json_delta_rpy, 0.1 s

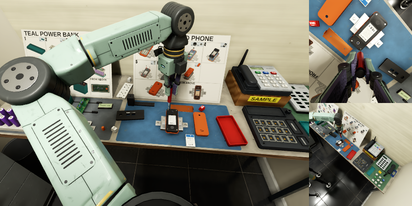R 676 -26 949, 1 -1 -100, -68 74 -1, 13. Base. Head 4 45. Camera 237 5 1320, 70 5 -71, 6 -100 0

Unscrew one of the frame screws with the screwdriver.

{"arm": {"rotation": {"roll": 0.0, "pitch": 0.0, "yaw": -12.3}, "grip": 0.00}}
